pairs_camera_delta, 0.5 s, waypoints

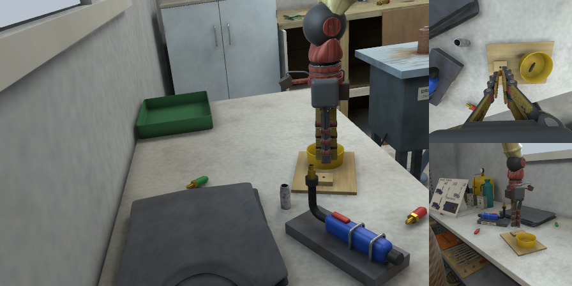R 247 24 884, 12 91 40, 27 -41 87, 7. Camera 1264, -12 -91 -40

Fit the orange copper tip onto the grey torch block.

position x=-34 y=-85 z=-101 rotation rx=-1.0 ry=-8.0 rz=-3.7 grip=-7
